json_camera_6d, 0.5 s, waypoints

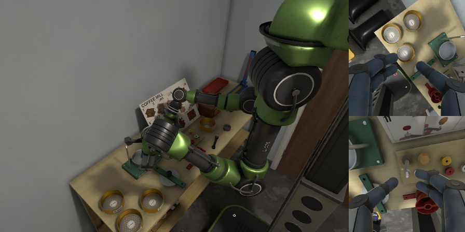R -19 100 1193, 0 78 62, 71 -44 55, 28, tips 0 -23 145, 12 22 146, -12 22 146. L -111 163 775, -28 71 64, -15 -69 70, 30, tips 0 24 146, 12 -23 147, -12 -23 147. Base. Camera 1765, -1 -78 -62
{"right": {"position": [-0.019, 0.100, 1.193], "rotation": [-0.705, -0.439, 0.557, 0.709, -0.439, 0.551], "gripper": 0.028, "thumb": [0.000, -0.023, 0.145], "index": [0.012, 0.022, 0.146], "middle": [-0.012, 0.022, 0.146]}, "left": {"position": [-0.111, 0.163, 0.775], "rotation": [-0.946, -0.103, -0.307, -0.153, -0.693, 0.705], "gripper": 0.030, "thumb": [0.000, 0.024, 0.146], "index": [0.012, -0.023, 0.147], "middle": [-0.012, -0.023, 0.147]}, "base": [0.000, 0.000, 0.000]}

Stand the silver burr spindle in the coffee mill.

{"right": {"position": [-0.017, 0.131, 1.219], "rotation": [-0.705, -0.439, 0.558, 0.709, -0.440, 0.550], "gripper": 0.027, "thumb": [0.000, -0.023, 0.145], "index": [0.012, 0.022, 0.146], "middle": [-0.012, 0.022, 0.146]}, "left": {"position": [-0.111, 0.163, 0.775], "rotation": [-0.946, -0.103, -0.306, -0.153, -0.692, 0.705], "gripper": 0.030, "thumb": [0.000, 0.025, 0.146], "index": [0.012, -0.023, 0.146], "middle": [-0.012, -0.023, 0.147]}, "base": [0.000, 0.000, 0.000]}
